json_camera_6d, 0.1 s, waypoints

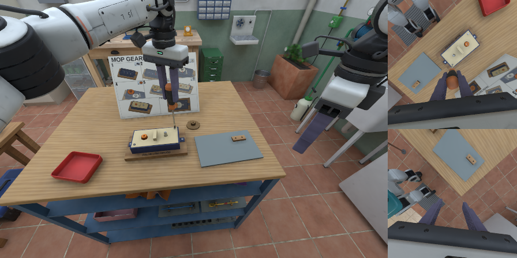R 282 26 374, 0 71 70, 72 -49 49, 64. L -82 -116 527, 0 71 70, -90 -30 31, 29. Camera 1370, 0 -71 -70
{"right": {"position": [0.282, 0.026, 0.374], "rotation": [-0.693, -0.504, 0.516, 0.721, -0.486, 0.493], "gripper": 0.064}, "left": {"position": [-0.082, -0.116, 0.527], "rotation": [-0.427, 0.633, -0.646, -0.904, -0.299, 0.305], "gripper": 0.029}}

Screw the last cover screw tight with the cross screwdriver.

{"right": {"position": [0.281, 0.026, 0.374], "rotation": [-0.689, -0.507, 0.518, 0.725, -0.484, 0.490], "gripper": 0.064}, "left": {"position": [-0.082, -0.116, 0.527], "rotation": [0.285, 0.671, -0.685, -0.959, 0.200, -0.203], "gripper": 0.000}}
